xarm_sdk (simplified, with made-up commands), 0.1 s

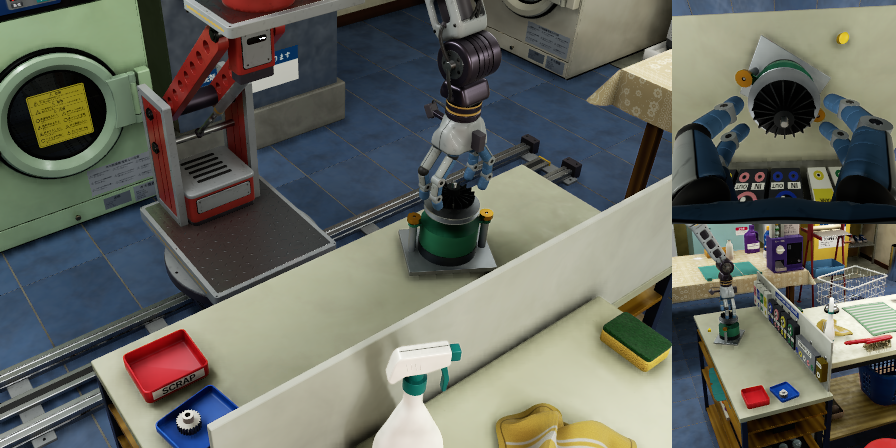R 780 36 153, 0 0 -100, 1 100 0, 89, tips 18 -52 147, 18 52 147, -18 52 147, -18 -52 147. Base. Camera 1536 -772 911, -64 46 -61, 58 81 0
arm.set_servo_cartesian([780.0, 35.8, 153.4, 179.8, 0.2, 179.2])
arm.set_gripper_position(600)
arm.move_thumb(18.3, -52.5, 146.7)
arm.move_index(18.4, 52.4, 146.6)
arm.move_middle(-18.4, 52.0, 146.9)
arm.move_ring(-18.4, -52.3, 146.9)
base.move(0.0, 0.0, 0.0)

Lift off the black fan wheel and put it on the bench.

arm.set_servo_cartesian([780.6, 36.2, 146.0, 179.8, 0.1, 179.7])
arm.set_gripper_position(505)
arm.move_thumb(18.3, -42.6, 146.7)
arm.move_index(18.4, 45.9, 146.6)
arm.move_middle(-18.4, 45.5, 146.9)
arm.move_ring(-18.4, -46.2, 146.9)
